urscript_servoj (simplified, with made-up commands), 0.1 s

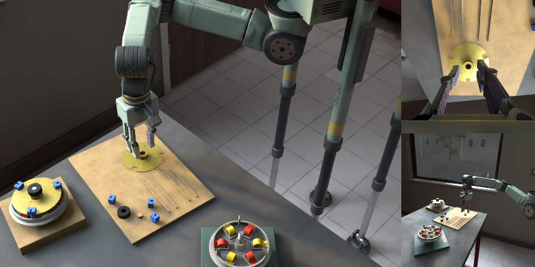R joints 38 101 -79 105 -76 97 -35, 683 132 877, 0 0 -100, 97 25 0, 37. Torso joints 575. Base. Camera 889 1048 1780, -27 -68 -68, -93 37 0
servoj([0.6641, 1.7663, -1.3832, 1.8392, -1.3293, 1.6935, -0.6187])
rq_move(176)
set_torso([0.575])
set_base([0.000, 0.000, 0.0000])

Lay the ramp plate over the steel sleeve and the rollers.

servoj([0.6658, 1.7686, -1.3923, 1.8422, -1.3295, 1.6836, -0.5496])
